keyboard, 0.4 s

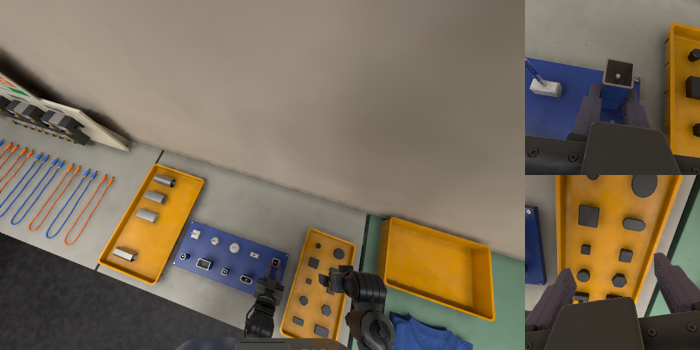R 249 769 -76, 0 100 0, 100 0 0, 94. L 45 868 -48, 25 61 75, 95 0 -31, 27. Base. Head 0 69. Camera 941, 0 93 36, 100 0 0

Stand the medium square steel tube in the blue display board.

L> f5 z16
